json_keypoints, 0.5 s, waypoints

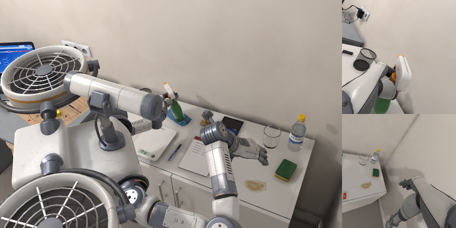R 421 -121 421, 0 0 -100, 100 0 0, 96, tips 15 -12 123, 21 106 124, 4 106 125, -13 107 122, -28 104 102. L 382 553 160, 92 32 -23, 33 -95 -1, 0, tips 15 -46 121, 23 -55 123, 5 -50 121, -10 -43 56, -22 -42 51. Camera 95 -703 1303, 14 70 -70, 95 -29 -10
{"right": {"points": [421.1, -120.9, 541.4, 363.1, -121.0, 421.4, 479.1, -121.0, 421.4], "thumb": [14.9, -12.0, 123.1], "index": [21.1, 105.7, 124.2], "middle": [3.9, 106.3, 125.3], "ring": [-12.5, 106.7, 121.6], "little": [-28.2, 104.4, 102.2]}, "left": {"points": [272.1, 514.6, 187.3, 385.6, 543.5, 159.7, 379.1, 562.4, 160.0], "thumb": [15.1, -45.8, 120.7], "index": [22.6, -55.5, 123.5], "middle": [5.3, -50.2, 120.7], "ring": [-9.9, -43.2, 55.7], "little": [-21.9, -41.9, 50.6]}}

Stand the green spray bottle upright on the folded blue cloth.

{"right": {"points": [420.8, -121.6, 541.5, 362.8, -121.6, 421.5, 478.8, -121.5, 421.5]}, "left": {"points": [293.4, 518.4, 197.7, 402.5, 547.2, 155.7, 396.0, 566.0, 156.4], "thumb": [15.1, -62.6, 112.8], "index": [20.5, -42.0, 117.8], "middle": [5.2, -45.6, 117.9], "ring": [-10.1, -43.3, 55.8], "little": [-21.5, -41.9, 50.6]}}
